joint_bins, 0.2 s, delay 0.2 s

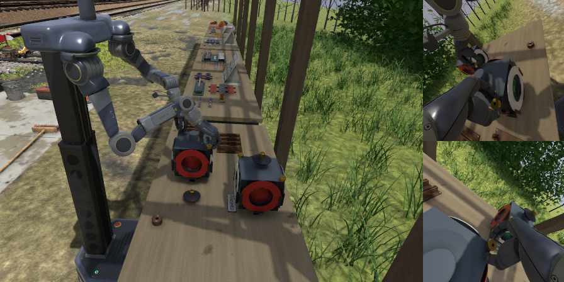R joints 16 28 -49 90 1 -78 35, 537 -72 215, 0 0 -100, 100 0 0, 32, tips 15 23 124, 24 70 125, 7 71 125, -10 41 65, -21 40 59. L joints 66 50 -109 115 44 -56 4, 380 84 215, 0 1 -100, -62 78 1, 17, tips 16 -32 124, 24 -64 126, 6 -64 125, -10 -41 57, -21 -41 52. Torso joints 819. Base. Camera 553 -1157 841, 0 87 -48, 100 3 5

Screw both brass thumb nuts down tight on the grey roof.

141 143 126 112 193 132 42 86 128 128 128 128 128 128 128 128 128 128 128 128 128 128 128 104 136 143 97 190 99 30 6 128 128 128 128 128 128 128 128 128 128 127 127 128 128 128 128 128 128 128
